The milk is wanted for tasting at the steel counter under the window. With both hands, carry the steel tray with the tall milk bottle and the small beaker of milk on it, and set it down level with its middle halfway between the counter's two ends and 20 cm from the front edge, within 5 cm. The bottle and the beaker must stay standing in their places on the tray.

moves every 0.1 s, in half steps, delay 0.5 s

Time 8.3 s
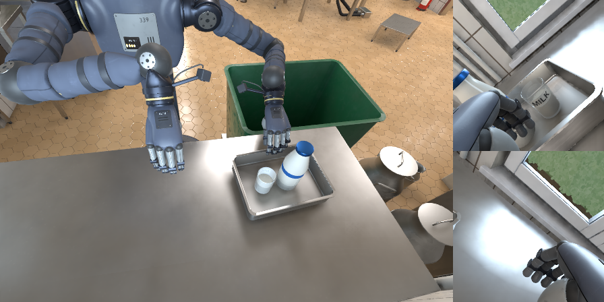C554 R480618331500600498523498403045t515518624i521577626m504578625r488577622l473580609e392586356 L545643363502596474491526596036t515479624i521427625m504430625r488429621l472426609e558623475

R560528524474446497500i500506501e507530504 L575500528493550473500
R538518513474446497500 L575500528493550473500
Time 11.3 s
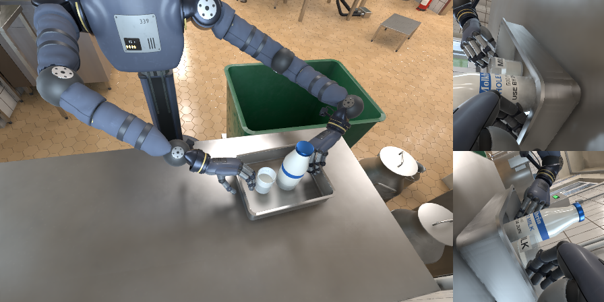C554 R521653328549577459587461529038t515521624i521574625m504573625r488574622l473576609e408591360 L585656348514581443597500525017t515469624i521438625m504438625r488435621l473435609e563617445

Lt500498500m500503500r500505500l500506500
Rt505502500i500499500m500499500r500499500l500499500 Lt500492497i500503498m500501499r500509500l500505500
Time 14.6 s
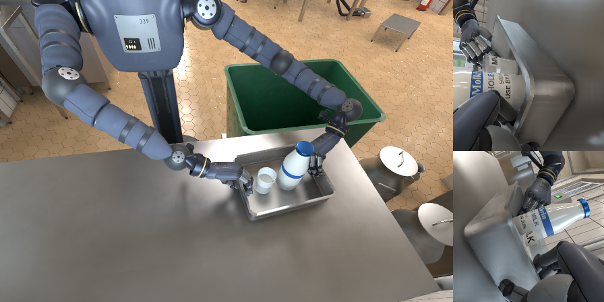C554 R521655327548577459587462530003t545540620i521557623m504560622r487563620l472575609e410592361 L586658347515581443597500524000t515461624i517449624m505448625r487449621l472449609e562618443

R500486500 L494492500
R496480499 L492484500
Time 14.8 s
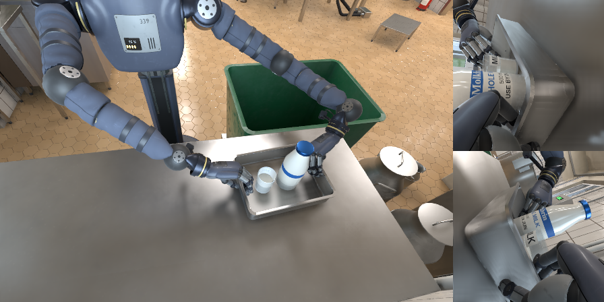C554 R521655327548578459587463532002t545540620i521556622m504559621r487561620l472575609e411591362 L586658347515581443597500524000t515461624i517449624m505448625r488449621l472449609e562618443

R495468496 L490474499
R490462497 L485464500
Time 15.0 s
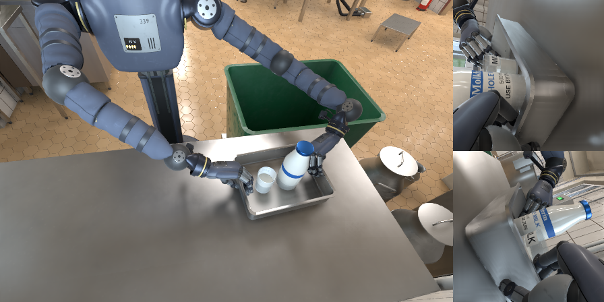C554 R521655327548578459587463532002t545541620i521556622m504559621r486561620l472575609e411591362 L586658347515581443597500524000t515461624i517449624m504448625r488449621l472449609e562618443

R490464499 L485464502
R494470500 L489472503
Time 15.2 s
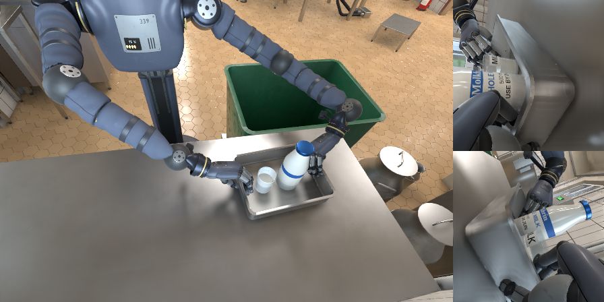C554 R521655327548578460587463532002t545541620i521556622m504559621r486561620l472575609e411591362 L586658347515581443597500524000t515461624i517449624m504448625r488449621l472449609e562618443

R498478499 L493482502
Lt503469484l500503499
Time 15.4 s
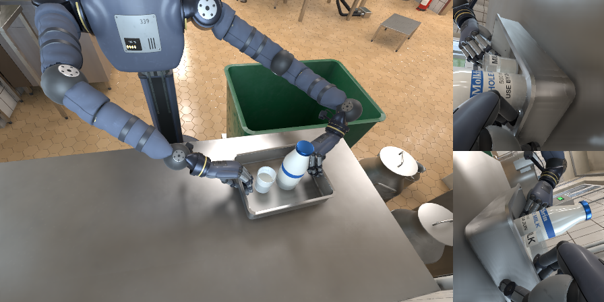C554 R521655327548578460587463532002t545541620i521556622m504559621r486561620l472575609e410590361 L585657347514581444597500524000t515461624i517449624m504448625r488449621l472449609e562618444

hold
hold
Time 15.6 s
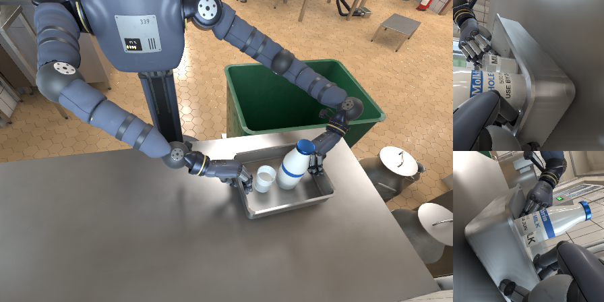C554 R520652327548578460587463532002t545541620i521556622m504559621r486561620l472575609e409588360 L584655347514581444597500524000t515461624i517449624m504448625r488449621l472449609e563617444

R496486499 L491488504
R492484500 L487486502
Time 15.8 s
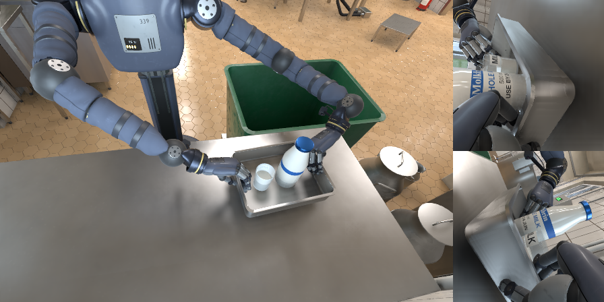C554 R519650327548578460587463532002t545541620i521556622m504559621r486561620l472575609e407586360 L583652347515581444597499524000t515461624i517449624m504448625r488449621l472449610e563617444

R480480498502506494500 L475484499e506492514
R468476497 L463480498t502469484m500505497l502501499e506494516
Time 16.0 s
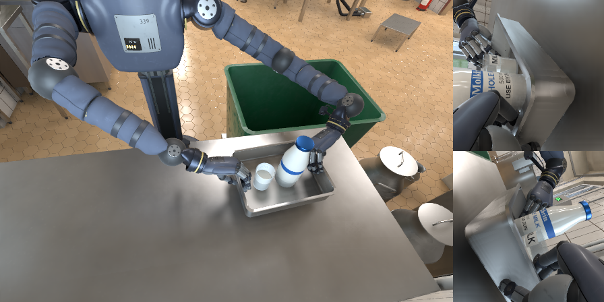C554 R519650327548578460587463532002t545541620i521556622m504559621r486561620l472575609e407586360 L583652347514581444597500524000t515461624i517449624m504448625r488449621l472449610e563617445

R450474494 L445476496
R433472493502508494500 L431474494498500501500
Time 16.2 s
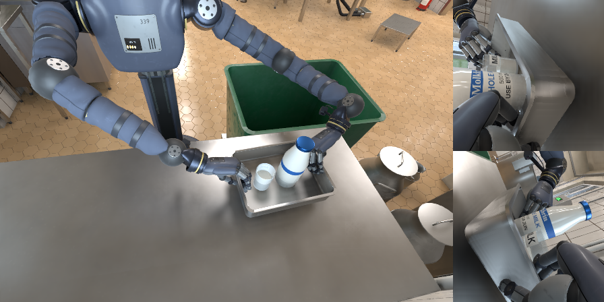C554 R519650327548578460587463532002t545541620i521556622m504559621r486561620l472575609e407586360 L584652347514581444597500524000t515461624i517449624m504448625r488449621l471449610e563617445

R419472491 L415474492498502499500l501503499
R409470490 L405472491
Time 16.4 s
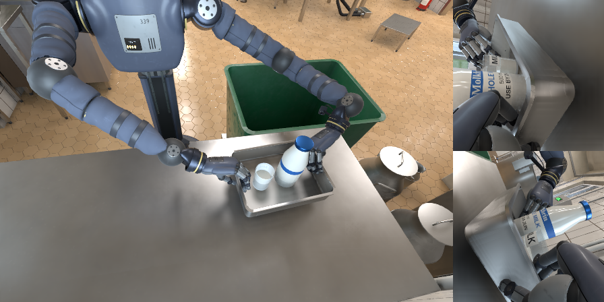C554 R518649327548578460587463532002t545541620i521556622m504559621r487561620l472575609e406585359 L583652347514581444597499524000t515461624i517449624m504448625r488449621l471449609e563617445

R401470490502506494500 L396474491
R396474491 L393476490
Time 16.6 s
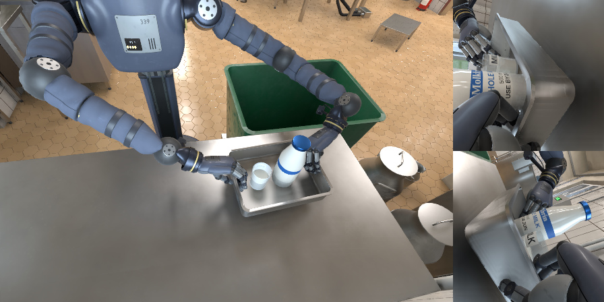C554 R515648327548578460587463532002t545541620i521556622m504559621r487561620l472575609e402585358 L579651346515581444597499524000t515461624i517449624m504448625r488449621l471449609e564616447

R395476488502508494500 L391482489499502502500
R395480488 L391486489
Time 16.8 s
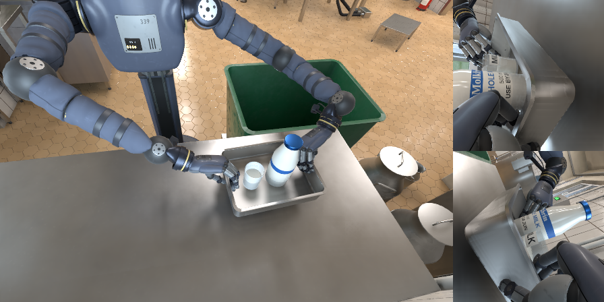C554 R508647326548578459588463531002t545541620i521556622m504559621r486561620l472575609e395584356 L573649345514581444597499524000t515461624i517449624m504448624r488449621l472449609e564616448

R395486490 L391488489e493512481
R395488490501506496500 L393490490497502503500
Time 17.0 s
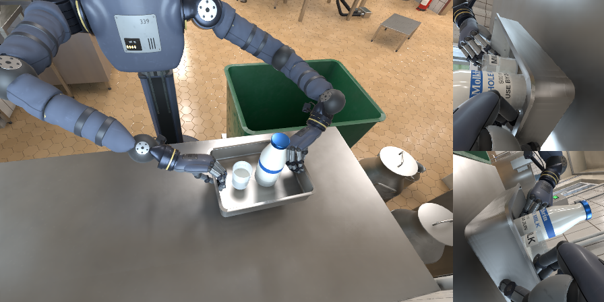C554 R499645325547578459588463531002t545541620i521556622m504559621r487561620l472575609e385582355 L563647344515581444597498523000t515461624i517449624m504448624r488449621l471449609e564617449

R395490490 L392494492
R395490488 L392496492
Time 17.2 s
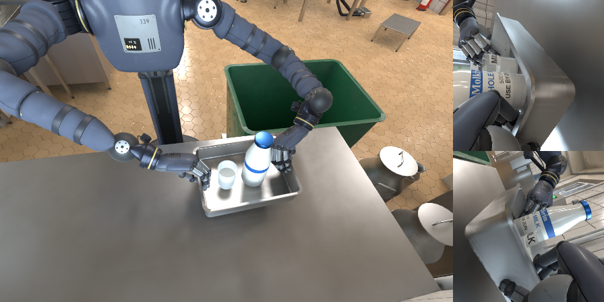C554 R487643324548578459588462530002t545541620i521556622m504559621r487561620l472575609e374580355 L552645343515581444597498523000t515461624i517449624m504448624r488449621l471449609e563618449

R395498490502508494500 L390498491498500501500
R396504491 L393504490
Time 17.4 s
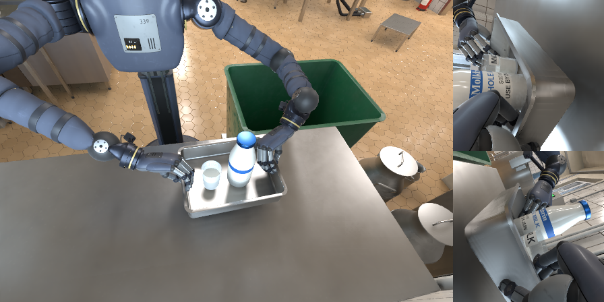C554 R476642323547578458588462529002t545540620i521556622m504559621r487561620l472575609e364579356 L541645341514582444598498522000t515461624i517449624m504448624r488449621l471449609e562619447

R399510489 L396512491498502501500
R405510489501506496500 L403514490
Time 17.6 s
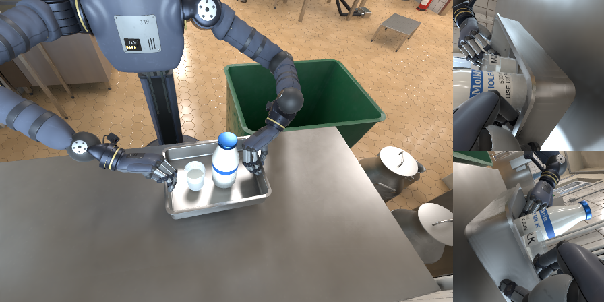C554 R465642322547578458588462529002t545541620i521556622m504559621r487561620l472575609e355577358 L530644340513581444598499521000t515461624i517449624m504448624r488449621l471449609e561621445

R417512492501508496500 L413514491
R429510494 L424514495499500502500
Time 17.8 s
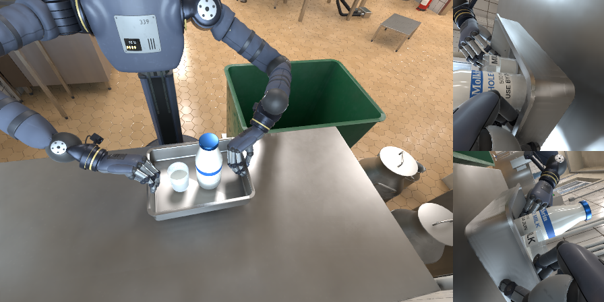C554 R454642321547578458588463529002t545541620i521556622m504559621r487561620l472575609e347575361 L519645339513581443598499521000t515461624i517449624m504448624r488449621l471449609e559624441

R445510496 L440514497
R459508497 L457512498
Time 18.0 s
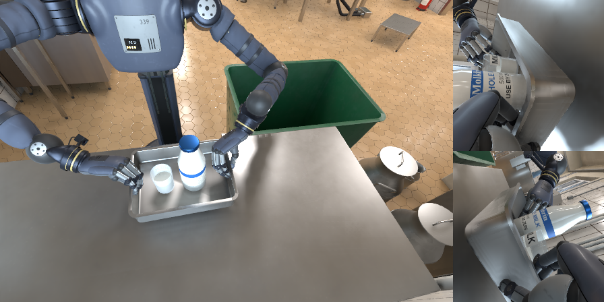C554 R442644320547578458588462528002t545541620i521556622m504559621r487561620l472575609e339575365 L508646337513581443598499521000t515461624i517449624m504448624r488449621l471449609e556627436

R478502498 L473506498498500501500m500504498r500506496l503503499
R490498499 L485502502
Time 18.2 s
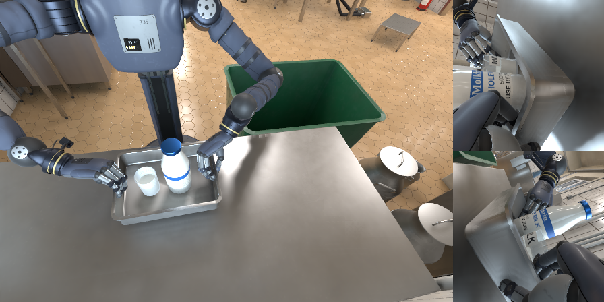C554 R432646319547578457588462528002t545541620i521556622m504559621r487561620l472575609e333575368 L497648336512581443598499519000t515461624i517449624m504448624r488449621l471449609e551630431

R498494501 L493498502
Lr501505497
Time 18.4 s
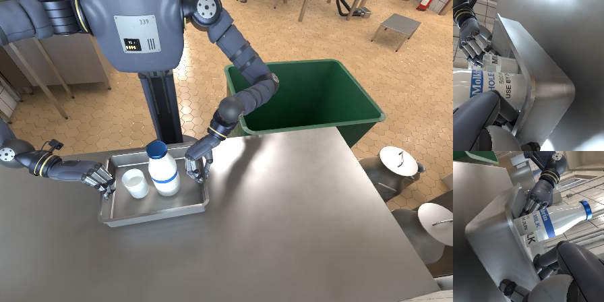C554 R424648319546578457589462527002t545541620i521556622m504559621r487561620l472575609e329575371 L489650335512581443598499519000t515461624i517449624m504448624r488449621l471449609e547633428

hold
hold
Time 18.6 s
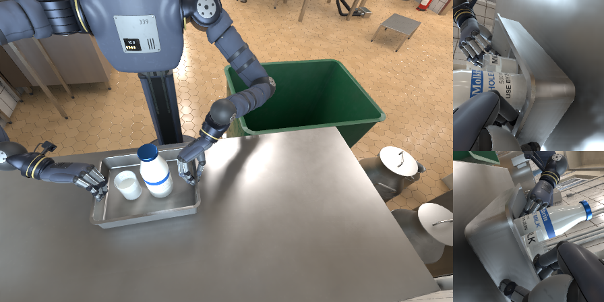C554 R419650318546578457589462527002t545541620i521556622m504559621r487561620l472575609e327576373 L485652334512581443598498519000t515461624i517449624m504448624r488449621l471449609e545635426

hold
R502492501 L497498503
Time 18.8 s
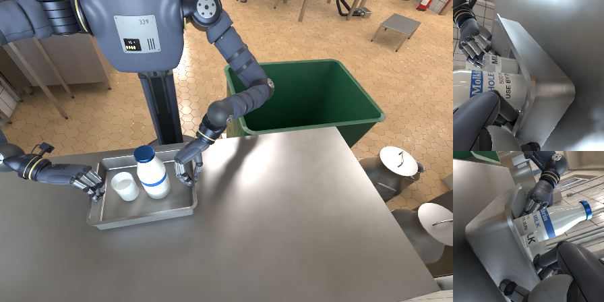C554 R418651318546578457589462527002t545541620i521556622m504558621r487561620l472575609e326577373 L483653334512581443598498519000t515461624i517449624m504448624r487449621l472449609e544636425

R502496501 L497502503
R502498501501506496500 L497504503
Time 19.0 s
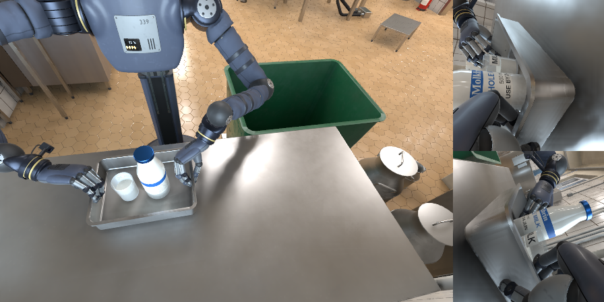C554 R417652318546578457589462527002t545541620i521556622m504558621r487561620l472575609e326577373 L483653334512581443598498519000t515461624i517449624m504448624r487449621l472449609e544636425

R502500499 L499504504
R504500501 L499506504499500504500
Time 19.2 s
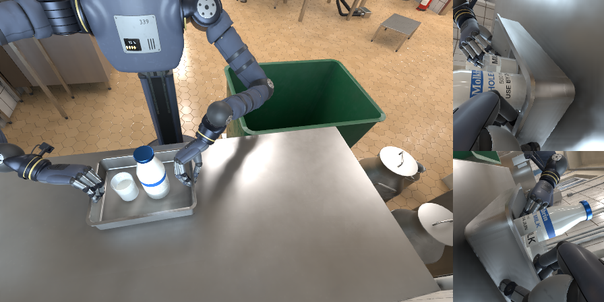C554 R417652318546578457589462527002t545541620i521556622m504558621r487561620l472575609e326577373 L483653334512581443598498519000t515461624i517449624m504448624r487448621l472449609e544636425

R504500501 L499506504
R502500501 L497506503
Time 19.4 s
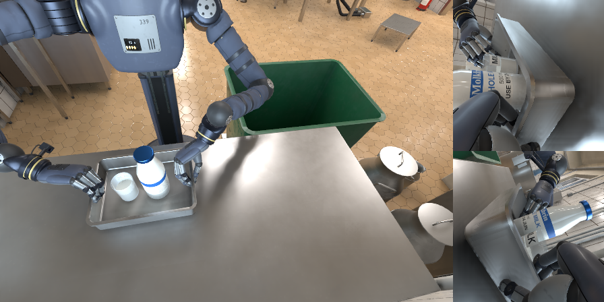C554 R417652318546578457589462527002t545541620i521556622m504558621r487561620l472575609e326577373 L483654334512581443598499519000t515461624i517449624m504448624r487448621l472449609e544636426

R502498499 L497504503t503469485r501504498l502504498
R502496499 L497502503
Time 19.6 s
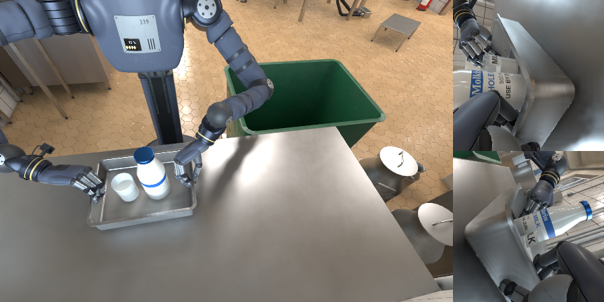C554 R417653318546578457589463527002t545541620i521556622m504558621r487561620l472575609e326578373 L483655334512581443598499519000t515461624i517449624m504448624r487448621l472449609e544636426

R502496501
hold
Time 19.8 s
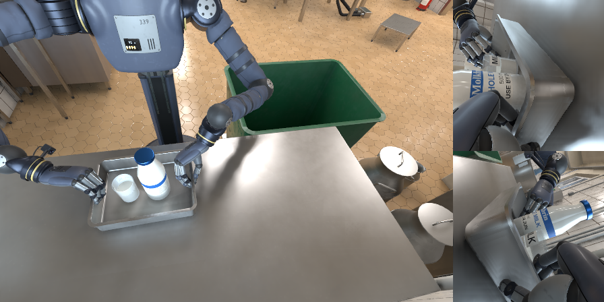C554 R417654318545578457589463527002t545541620i521556622m504558621r487561620l472575609e327578373 L483656334511581443598499518000t515461624i517449624m504448624r487448620l472449609e544637426

L498498501
hold
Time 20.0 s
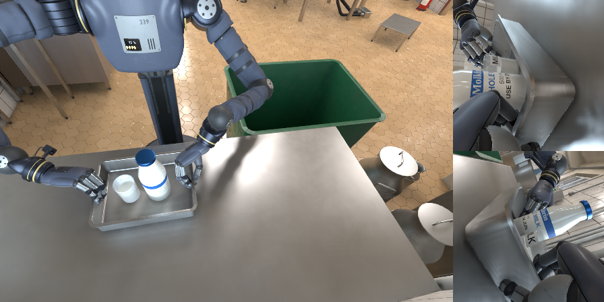C554 R417655318545578457589463527002t545541620i521556622m504558621r487561620l472575609e327579372 L483657334511582443598499518000t515461624i517449624m504448624r487448620l472449609e544637427

Rt500529485i499490496m500491495r501492497 L498502501t502472487m500503499
R502494501t501513495i500496498m500496498r501496499 L498500501t501487495i502507497m500501499r500502499l501501499
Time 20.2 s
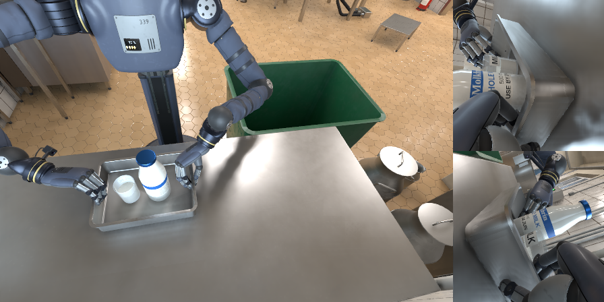C554 R417655318546578457589463527002t545541620i521556622m504559621r487561620l472575609e327579372 L483658334511581443598500518000t515461624i517449624m504448624r487448620l472450609e543637427

Rt499500500i500501500m500501500r500501500 Lt500501500i500499500m500499500r500499500l500499500
R502494501t499499500i500502500m500502500r500502500l500502500 L498498501t500502500i499498500m500498500r500498500l500498500
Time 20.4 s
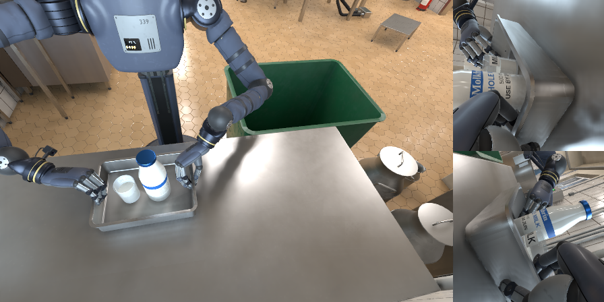C554 R417655318546578457589463527002t545541620i521556622m504559621r487561620l472575609e327580372 L483658334511581443598500518000t515461624i517449624m504448624r487448620l472450609e543637427

R500494500t499498500i500503500m500503500r500503500l500504500 L499498504t500502500i499497500m500497500r500497500l500498500
R499494502t498498499i500504500m500504500r500504500 L499498504t500502499i499496500m500496500r500495500l500496500
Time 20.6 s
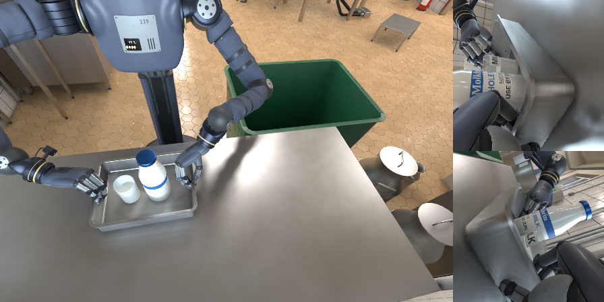C554 R417655318546578457589463527002t545541620i521556622m504559621r486561620l472575609e327580372 L483658334511581443598500518000t515461624i517449624m504448624r487448620l472450609e543637427

R499496502t490486502i500512502m500511502r500509501l500508500 L499496502t500508500i500489501m500489501r500489501l499487500
R499490502t479480503i500514503m500513503r500511501l501508500 L501488504t501518500i500485501m500484501r500483501l500479500
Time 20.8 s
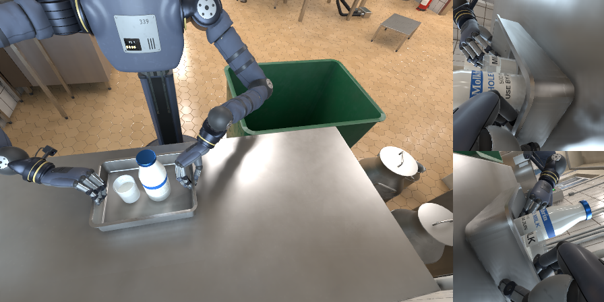C554 R418655318546578457589463527002t546540620i521556622m504559621r487561620l472575609e327579372 L483658334511581443598500518000t515461624i517449624m503448625r487449620l471449609e543637427

R496480505t481483503m500510503r500508501l501505500 L502476509t500516500i502486501l501481500
R493468508501500496500t483493502m500504502l501499500 L500460515t500509500i503488501m500489500r500489500
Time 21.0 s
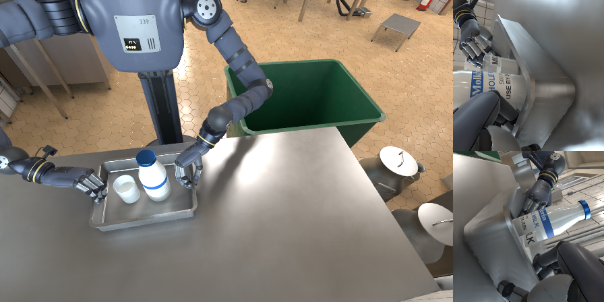C554 R418655318546578457589462526006t546537621i522557622m504560621r487562620l472575609e327580373 L483658334511581443598500519001t515464624i517448624m504447624r487448620l471449609e543637427

R488456511501500490500t488499501i499502500r501501500l500495500 L500446521t500502500i503493500r500494500l501494500
R480448511503500484500i499502500l500493500 L505434526i503496500
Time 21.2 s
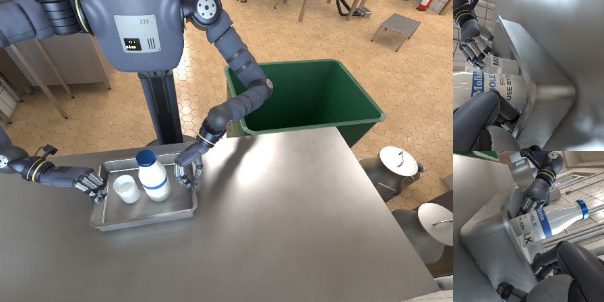C554 R418654318546577456589461525009t545536621i522559622m504562621r487564620l472578609e326580373 L483657335511581443598500519005t514465624i517446624m503445624r487445620l471447609e543637427

R473440507503500482500t495501500 L512428531
R464438502506500481500l500497500 L526426533i501499500e527472508
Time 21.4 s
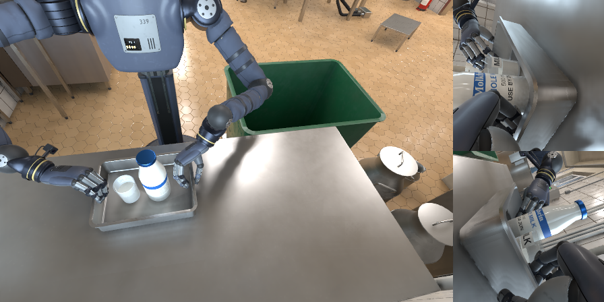C554 R418654318546577456589461524028t536526623i522568624m504570623r487571621l472584609e326580373 L482656335511581443598500519020t515472624i517438625m503437625r487437621l471436609e544637427

R454440499504500480500 L540428535
R449442496504500480500m500501500 L550432535
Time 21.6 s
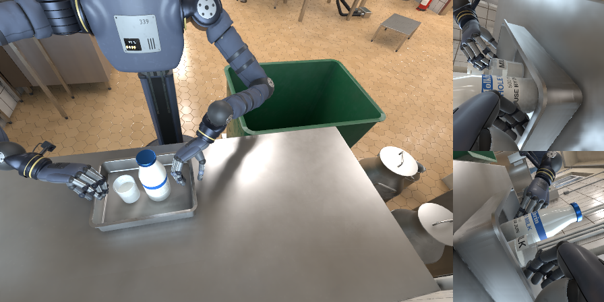C554 R417649319548576457588459524041t522518624i522573625m504574625r487574621l472584609e323577376 L482651337511581442598500519038t515481624i519428625m503428625r487427621l472425609e546635427

R448444493504500480500 L550434535
R456456493504500485500 L540448528
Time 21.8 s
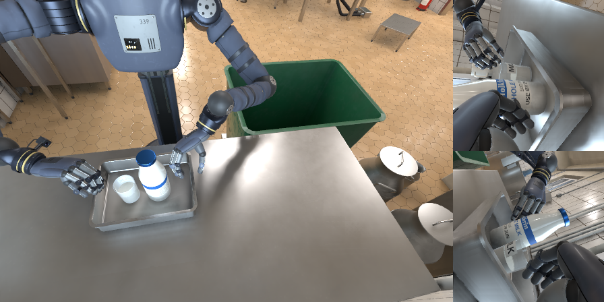C554 R415645320551574457586455524040t518518625i521574625m504574625r487575621l472580609e321577378 L483646339511581442598500519040t515481624i520427625m503426625r487426621l472424609e547634427

R470470495503500488500 L528464519
R485484496502500492500 L516480509
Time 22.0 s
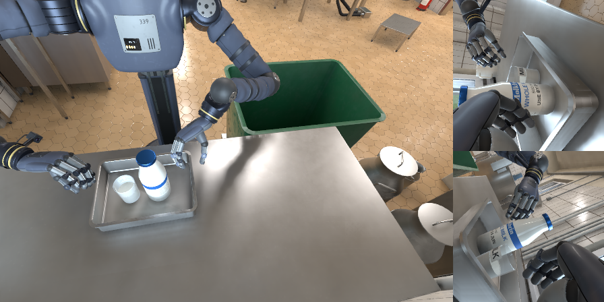C554 R412638321556571458582448523040t516519625i521574625m504574625r488575621l472578609e317576381 L485638343511581442598500519040t515481624i521426625m503426625r487425621l472423609e550630427

hold
hold
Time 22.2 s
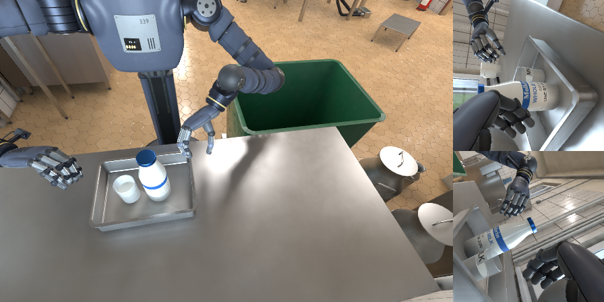C554 R406631320561567459578442522040t516519624i521574625m504574625r488575621l472578609e314575386 L491630347511581442598500519040t515481624i521426625m503426625r487425621l472423609e554626430

hold
hold
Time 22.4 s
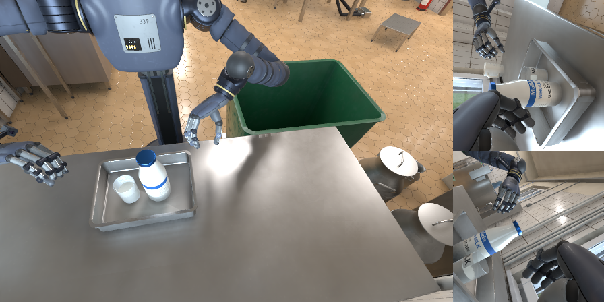C554 R401626320565564460575437521041t516519624i521574625m504575625r488575621l472578609e312575389 L495624350511581442598500519040t515481624i521426625m503426625r487425621l472423609e557622433

hold
hold
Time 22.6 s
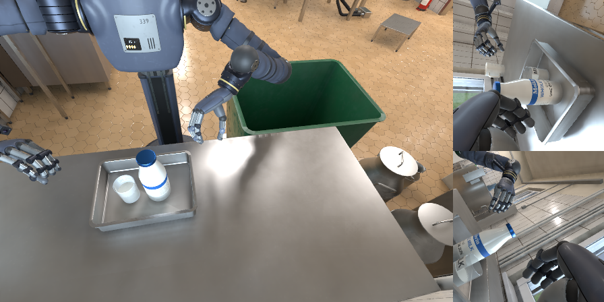C554 R399624319567562460573435521041t516519624i521574625m504575625r488575621l472578609e311576390 L497621351511581442598500519040t515481624i521426625m503426625r487425621l472423609e558620434

R502500501
hold
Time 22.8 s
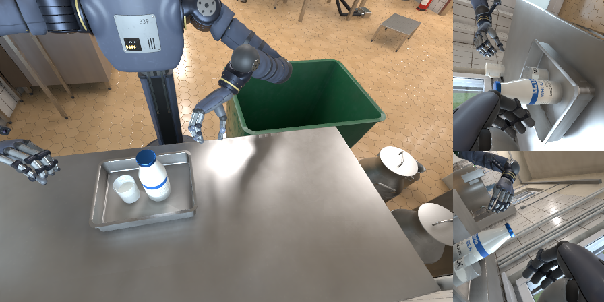C554 R399624319568562460572434521041t516519624i521574625m504575625r488575621l472578609e311576390 L497621351511581443598500519040t515481624i521426625m503426625r487425621l472423609e559620434

hold
hold
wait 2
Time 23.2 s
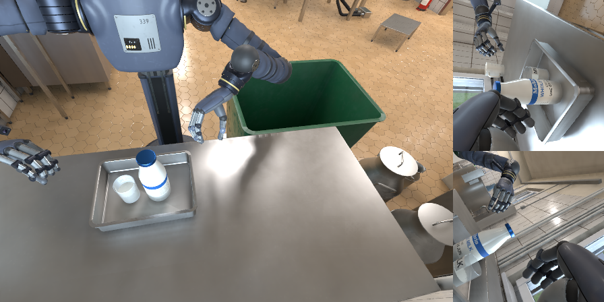C554 R399624319568562460573434521041t516519624i521574625m504575625r488575621l472578609e311576390 L497621351511581443598500519040t515481624i521426625m503426625r487425621l472423609e558620434

hold
hold
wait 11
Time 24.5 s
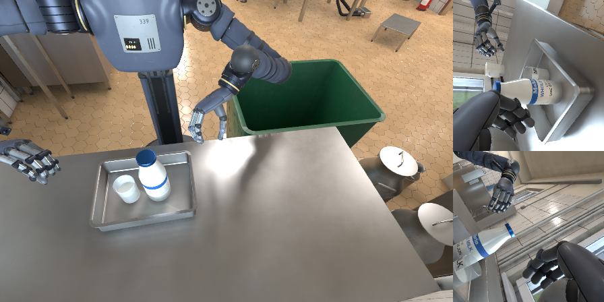C554 R400624319568562460573434521041t516519624i521574625m504575625r488575621l472578609e311576389 L497621351511581443598500519040t515481624i521426625m503426625r487425621l472423609e558620434

hold
hold
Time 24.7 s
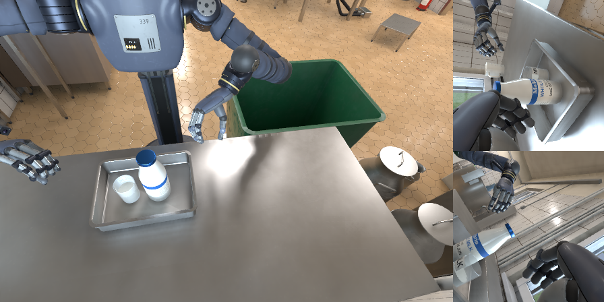C554 R400624319568562460573434521041t516519624i521574625m504575625r488575621l472578609e311576389 L497621351511581443598500519040t515481624i521426625m503426625r487425621l472423609e558620434

done
